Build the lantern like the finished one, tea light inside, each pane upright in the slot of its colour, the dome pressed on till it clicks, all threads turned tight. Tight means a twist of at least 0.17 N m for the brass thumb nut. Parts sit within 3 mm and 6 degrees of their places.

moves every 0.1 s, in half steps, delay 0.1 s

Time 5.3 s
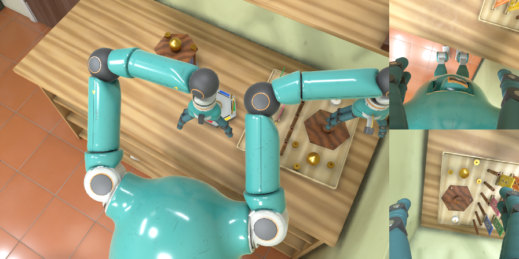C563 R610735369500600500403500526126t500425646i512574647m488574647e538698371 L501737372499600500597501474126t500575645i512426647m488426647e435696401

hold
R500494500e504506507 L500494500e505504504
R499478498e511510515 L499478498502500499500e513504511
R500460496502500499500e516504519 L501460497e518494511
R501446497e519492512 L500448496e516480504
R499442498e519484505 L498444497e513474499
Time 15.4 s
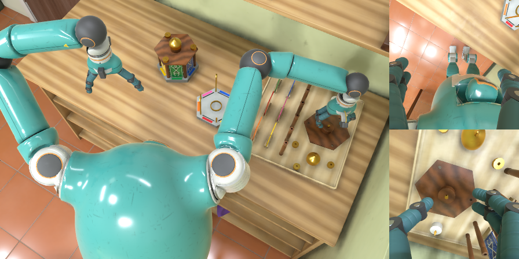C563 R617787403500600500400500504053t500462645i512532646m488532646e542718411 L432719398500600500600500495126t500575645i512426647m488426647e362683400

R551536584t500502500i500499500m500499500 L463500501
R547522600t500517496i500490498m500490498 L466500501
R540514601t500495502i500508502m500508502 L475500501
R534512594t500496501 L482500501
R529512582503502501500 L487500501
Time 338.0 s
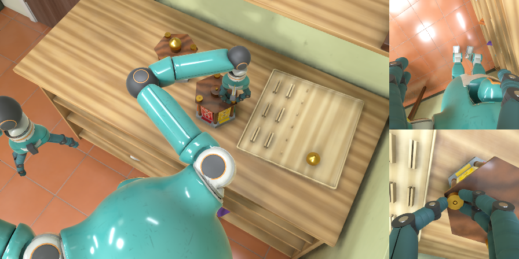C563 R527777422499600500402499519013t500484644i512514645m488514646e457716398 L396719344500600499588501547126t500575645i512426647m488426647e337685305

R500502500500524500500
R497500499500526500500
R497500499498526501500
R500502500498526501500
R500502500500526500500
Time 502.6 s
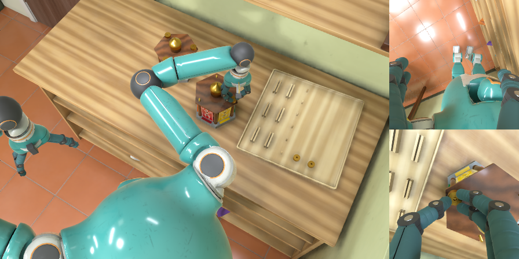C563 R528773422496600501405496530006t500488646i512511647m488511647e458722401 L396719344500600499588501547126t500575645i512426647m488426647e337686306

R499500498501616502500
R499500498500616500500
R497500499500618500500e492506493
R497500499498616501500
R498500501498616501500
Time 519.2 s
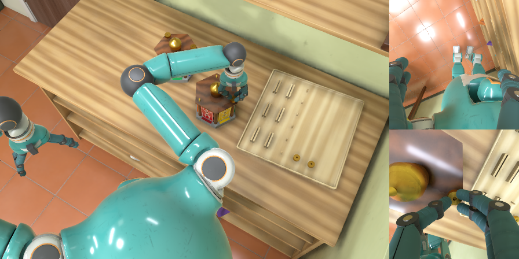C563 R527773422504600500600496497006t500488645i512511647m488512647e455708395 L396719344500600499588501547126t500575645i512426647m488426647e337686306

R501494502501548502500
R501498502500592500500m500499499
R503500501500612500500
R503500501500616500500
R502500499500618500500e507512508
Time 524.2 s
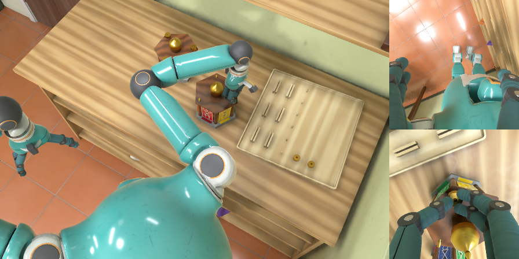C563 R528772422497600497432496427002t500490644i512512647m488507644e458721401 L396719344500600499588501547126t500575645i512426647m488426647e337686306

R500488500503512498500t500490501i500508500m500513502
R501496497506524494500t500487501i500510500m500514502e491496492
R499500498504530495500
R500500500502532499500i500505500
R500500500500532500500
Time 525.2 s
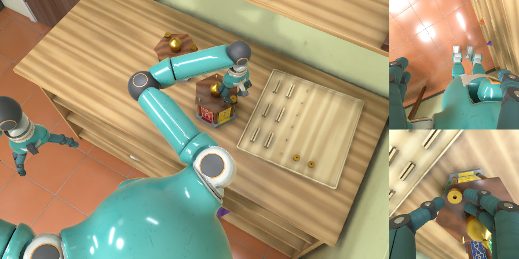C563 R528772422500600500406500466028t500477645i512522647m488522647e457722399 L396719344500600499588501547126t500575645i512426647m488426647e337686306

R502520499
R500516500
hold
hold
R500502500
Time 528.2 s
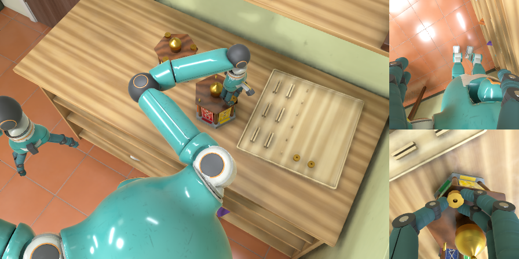C563 R527776423499600500426500433013t500484645i512517647m488511645e456724399 L396719344500600499588501547126t500575645i512426647m488426647e337686305

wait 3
R502498496
R502496496
R502494496
R502490496
R502500499500500500500
R502502499500502500500t500514494i500484493
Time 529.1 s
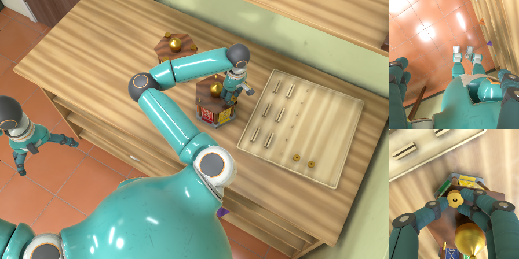C563 R527775423499600500426500433013t500484645i512517647m488511645e457724399 L396719344500600499588501547126t500575645i512426647m488426647e337686305

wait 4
Rt500511496i500487495m500496499
R502500496t500504499i500495499m500499500
Rt500499500i500501500m500501500
Rt500498500i500502500m500502500
Rt500497500i500503500m500503500
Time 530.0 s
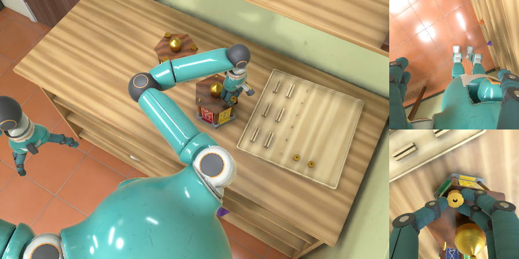C563 R527775423499600500426500433016t500482645i512519647m488512646e457724399 L396719344500600499588501547126t500575645i512426647m488426647e337686305

Rt500496500i500504500m500505500
Rt500494500i500505500m500510501
R502500499t500496500i500502500m500511501
Rm500509501
Rm500503500
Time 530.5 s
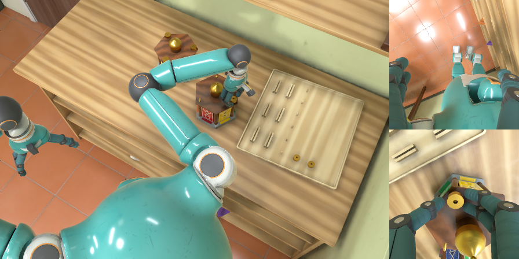C563 R528775422499600500425500434030t500476645i512523647m488524647e457724399 L396719344500600499588501547126t500575645i512426647m488426647e337686305

Rm500499500
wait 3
R499500498
R501500497
R501500497
hold
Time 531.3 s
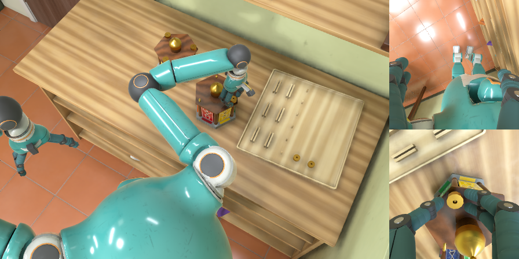C563 R528775422499600500425500433029t500476645i512522647m488522647e457724399 L396719344500600499588501547126t500575645i512426647m488426647e337686305

hold
Rt500504500i500495499m500496500
Rt500505500i500494499m500495500
Ri500494500m500495500
Rt500505500i500495500m500495500
Rt500500501i500496500m500495500
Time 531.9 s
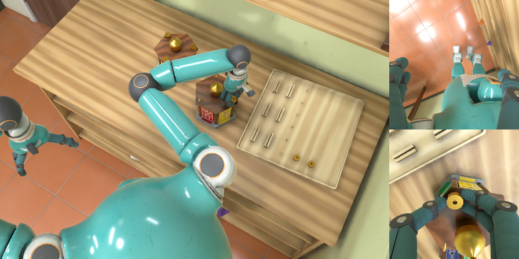C563 R528775422499600500425500433020t500481645i512517647m488518647e457724399 L396719344500600499588501547126t500575645i512426647m488426647e337686305

Rt500499500i500499500m500495500
Rt500504498i500497499m500498499
Rt500510496i500494498m500495498
Rt500513495i500492497m500493497
Ri500492497
Ri500491497m500492497
hold
Rt500512496
Rm500492497
R500498500m500491497
Ri500491497
R500496500t500513495
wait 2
R500498500502492499500
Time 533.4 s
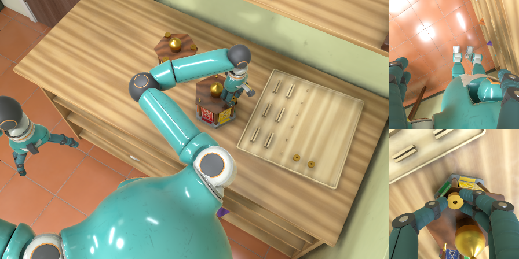C563 R528775422499600500426500433015t500483645i512515647m488516647e457724399 L396719344500600499588501547126t500575645i512426647m488426647e337686305

R498498501501484497500
R498498501499478498500
R500498500500474500500
R500498500500468500500
R500498500500464500500
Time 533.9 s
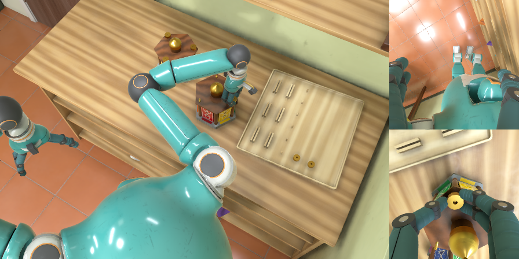C563 R528775422500600500441500419015t500483645i512515647m488516647e456723399 L396719344500600499588501547126t500575645i512426647m488426647e337686305

R498500501500464500500
R500500500500464500500
R500500500500462500500
R500500500500464500500
R498500501500464500500
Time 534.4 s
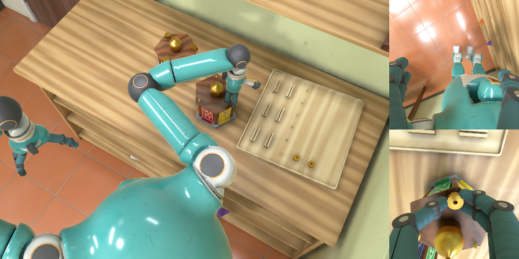C563 R527775422500600500472500404015t500483645i512515647m488516647e456723399 L396719344500600499588501547126t500575645i512426647m488426647e337686305

R498500501500464500500
R500500500500464500500
R500500500500462500500
R500500500500462500500e499490498
R498500501500464500500
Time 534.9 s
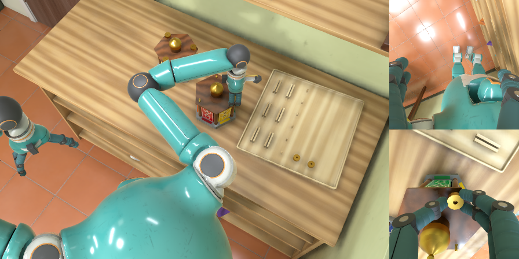C563 R527775422500600500507500400015t500483645i512515647m488516647e456722399 L396719344500600499588501547126t500575645i512426647m488426647e337686305

R498500501500464500500
R500500500500464500500
R500500500500464500500
R500500500500466500500
R500500500500478500500
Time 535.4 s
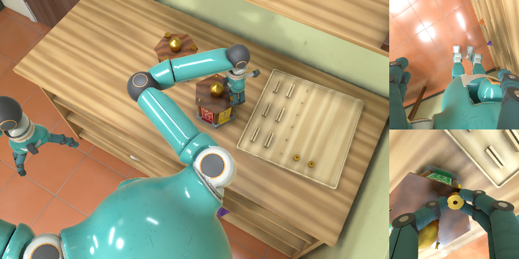C563 R527775422500600500540500408015t500483645i512515647m488516647e456721399 L396719344500600499588501547126t500575645i512426647m488426647e337686305

hold
hold
hold
R500498500
R500494500
R500492500t500512496i500490496m500490496
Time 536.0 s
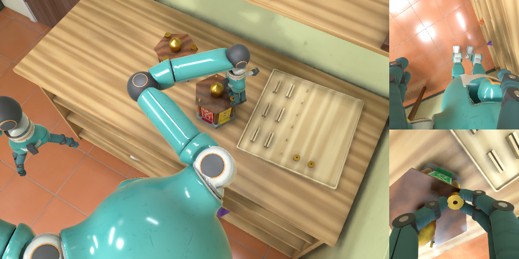C563 R527774422500600500543500410015t500483645i512515647m488516647e456721399 L396719344500600499588501547126t500575645i512426647m488426647e337686305

R500494500
R500492500
R498490501
R498490501
R500490500
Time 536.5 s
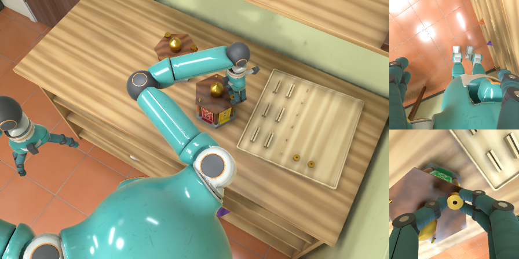C563 R527772422500600500543500410015t500483646i512515646m488516646e456720399 L396719344500600499588501547126t500575645i512426647m488426647e337686305

hold
hold
hold
R500484500
R502470499
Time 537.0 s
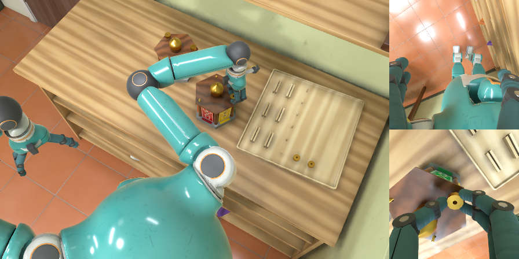C563 R527769422500600500543500410015t500483646i512515646m488516646e456718399 L396719344500600499588501547126t500575645i512426647m488426647e337686305

R513474490500502500500
R531490477500506500500
R557508462500512500500
R578526448500516500500
R592536435500518500500
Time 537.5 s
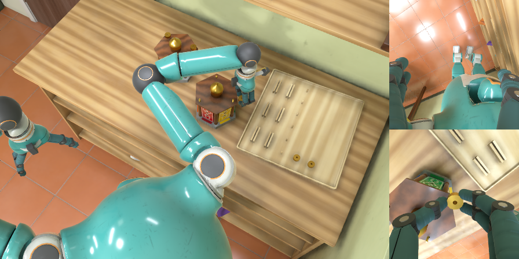C563 R539770414500600500536500407015t500483646i512515646m488516646e465717404 L396719344500600499588501547126t500575645i512426647m488426647e337686305

R596536430500518500500e590506547
R598536429500518500500
R596538430499520498500
R598538429499520498500
R597538432501518497500
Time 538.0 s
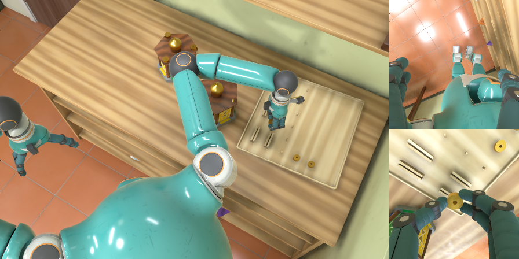C563 R568781394499600500517500401015t500483646i512515646m488516646e493720416 L396719344500600499588501547126t500575645i512426647m488426647e337686305

R599538431501518497500
R598536429500520500500
R596536430500520500500
R596538430499518498500
R596538430499518498500
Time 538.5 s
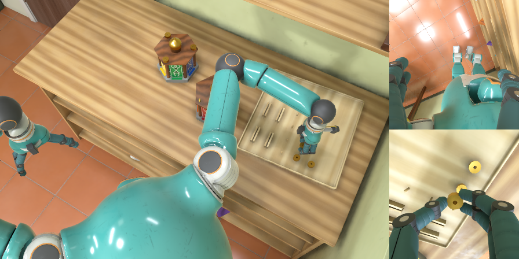C563 R594792375500600500499500400015t500483646i512515646m488516646e528725415 L396719344500600499588500547126t500575645i512426647m488426647e337686305

R594536434499518498500
R576534447501516497500
R556536461501512497500
R529536478500508500500
R509532492
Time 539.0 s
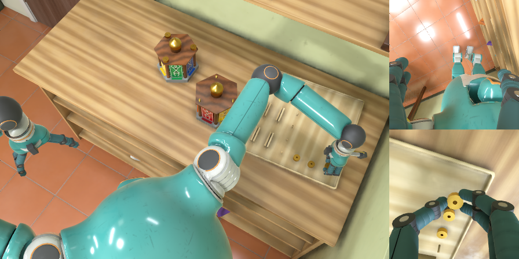C563 R610801364500600501488501401015t500483646i512515646m488516646e550727406 L396719344500600499588501547126t500575645i512426647m488426647e337686305

R502526499t500513495i500492497
R500522500499500498500
R498516501
R498510501
R500506500
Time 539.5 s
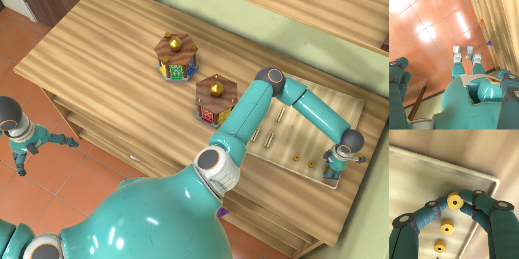C563 R610806364500600500488500401015t500483646i512515646m488516646e550728406 L396719344500600499588501547126t500575645i512426647m488426647e337686305

R500504500
hold
hold
Rt500510496i500494498m500492497
Rt500503499i500498499m500497499
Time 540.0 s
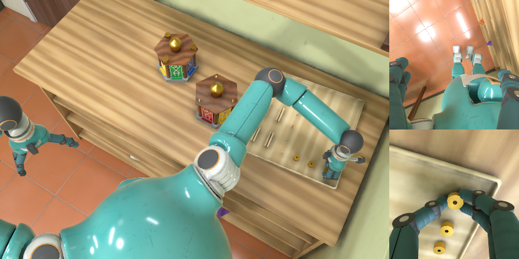C563 R610807364500600500488500401015t500483646i512515646m488516646e551729406 L396719344500600499588501547126t500575645i512426647m488426647e337686305

Rt500499500i500501500m500501500
Rt500498500i500502500m500502500
Rt500497500i500503500m500503500
Rt500496500i500504500m500504500
Rt500488500i500512500m500512500
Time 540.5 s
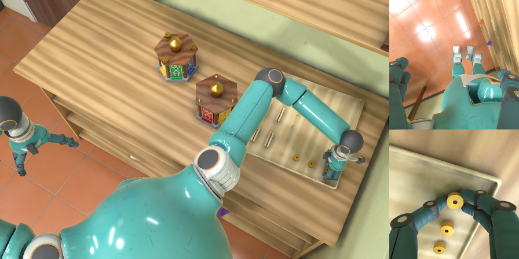C563 R610807364500600500488500401024t500478646i512519647m488520647e551729406 L396719344500600499588501547126t500575645i512426647m488426647e337686305

Rt500482500i500519500m500518500
Rt500485500i500516500
hold
hold
hold
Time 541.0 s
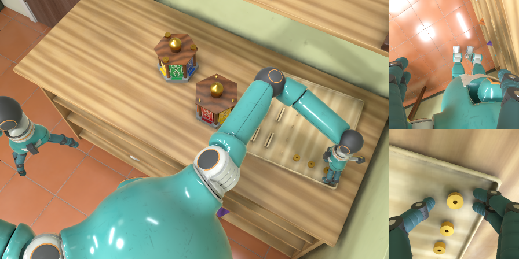C563 R610807364500600500488500401057t500462646i512537647m488537647e551729406 L396719344500600499588501547126t500575645i512426647m488426647e337686305

R500498500
R500478500
R498458501
R484452509
R468454521
R443458542
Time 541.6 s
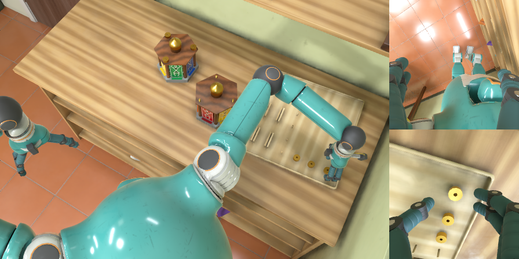C563 R608798366500600500488500401058t500462646i512537647m488537647e545726408 L396719344500600499588501547126t500575645i512426647m488426647e337686305

R419460559
R403460568
R398458571
R399458573
R399458573
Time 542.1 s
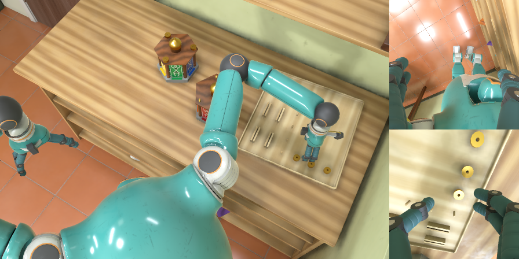C563 R581786384501600500487500401058t500462646i512537647m488537647e514723417 L396719344500600499588501547126t500575645i512426647m488426647e337686305

R398460571
R396458572
R398458571
R399458573
R401460572501500502500
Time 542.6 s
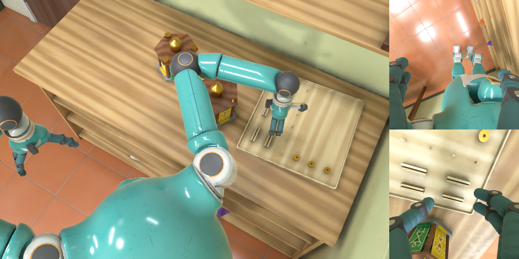C563 R553774403501600500487500401058t500462646i512537647m488537647e478718411 L396719344500600499588501547126t500575645i512426647m488426647e337686305

R398460571
R396458572
R398458571
R401462569
R408466565
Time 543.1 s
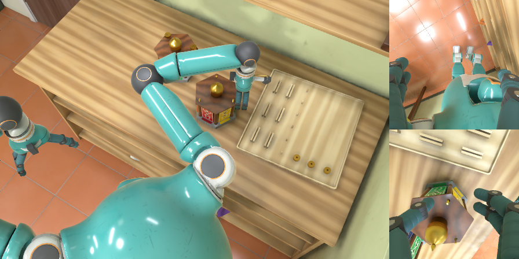C563 R525763422501600500487500401058t500462646i512537647m488537647e455715397 L396719344500600499588501547126t500575645i512426647m488426647e337686305

R426484552
R448504537
R471522522
R489528509
R498520501
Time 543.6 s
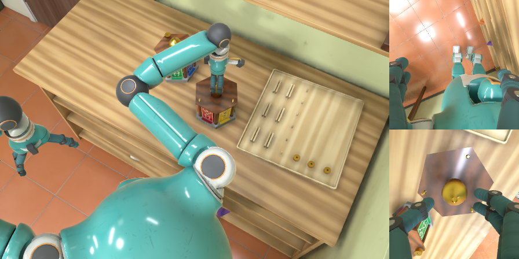C563 R513763431501600500487500401058t500462646i512537647m488537647e449718392 L396719344500600499588501547126t500575645i512426647m488426647e337686305

hold
R500500500
hold
R500502500
R501510497
R501522495
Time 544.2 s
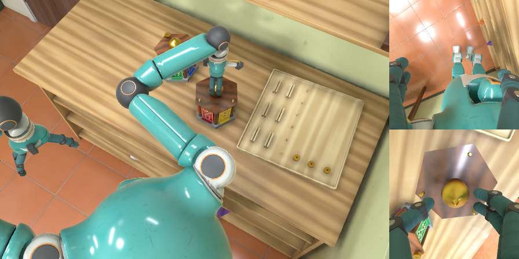C563 R513765431500600501487501401058t500462646i512537647m488537647e449719392 L396719344500600499588501547126t500575645i512426647m488426647e337686305

R501538497501500502500
R500548500
R500540500
R500528500
R500514500
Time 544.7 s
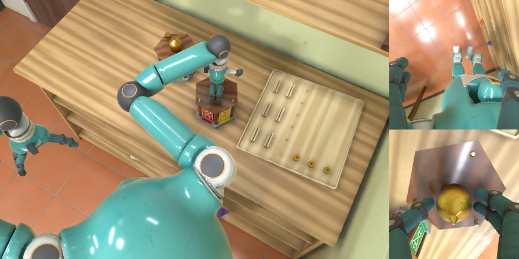C563 R513775431500600501487501401058t500462646i512537647m488537647e449725392 L396719344500600499588501547126t500575645i512426647m488426647e337686305

hold
hold
Rt500504500i500496500m500496500
Rt500505500i500495500m500495500
Rt500505500i500495500m500495500
Rt500505500i500495500m500495500
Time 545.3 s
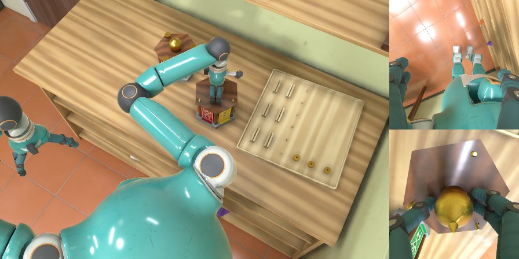C563 R513776431500600501487501401050t500466646i512533647m488533647e449726392 L396719344500600499588501547126t500575645i512426647m488426647e337686305

Rt500506500i500495500m500495500
Rt500506500i500495500m500495500
Rt500506500i500495500m500495500
Rt500501500i500495500m500495500
Rt500500499i500495500m500495500
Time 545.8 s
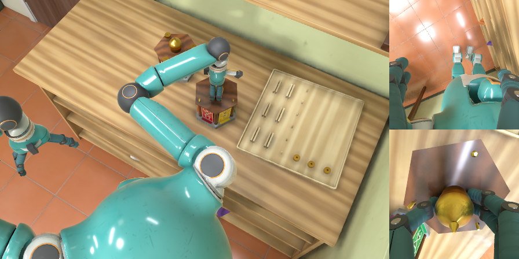C563 R513776431500600501487501401039t500470646i512526647m488527647e449726392 L396719344500600499588501547126t500575645i512426647m488426647e337686305

R501500497t500503499i500499500m500499500
Rt500512497i500495498m500494498
R500500500t500521494i500490497m500489497
Rt500526491i500485495m500484495
Rt500524491i500485495
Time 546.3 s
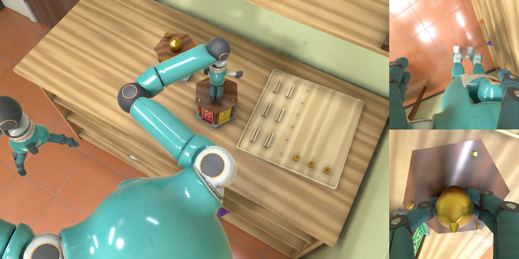C563 R513776431500600501487501401035t500473645i512525646m488525647e449726392 L396719344500600499588501547126t500575645i512426647m488426647e337686305

Rt500523492i500484495m500483495
hold
hold
hold
hold
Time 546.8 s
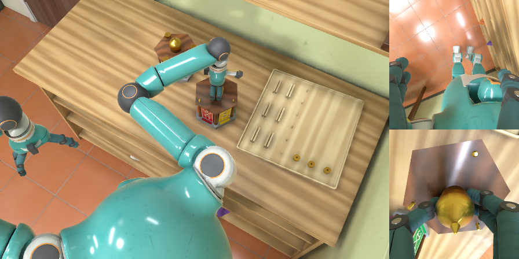C563 R513776430500600501487501401034t500473645i512525646m488526647e449726392 L396719344500600499588501547126t500575645i512426647m488426647e337686305

R500496500
R500494500
R500492500
R500490500
R500488500
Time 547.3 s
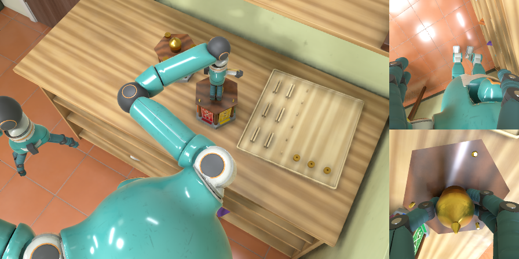C563 R513775430500600501487501401034t500473645i512525646m488526647e449725392 L396719344500600499588501547126t500575645i512426647m488426647e337686305

R500486500
R500486500
R500488500
R498488501
R498488501
